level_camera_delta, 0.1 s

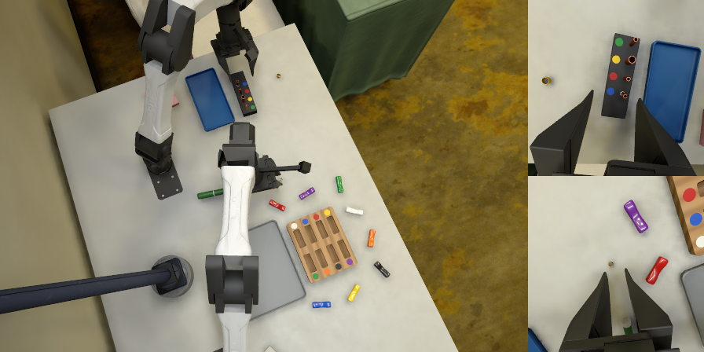R 33 1015 284, 26 96 5, 16 0 -99, 24. L -67 1001 575, 8 92 -38, -95 -4 -30, 59. Camera 1061, 0 96 28, 100 0 0

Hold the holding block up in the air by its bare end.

R500501499500500500500 L500500500500500500500
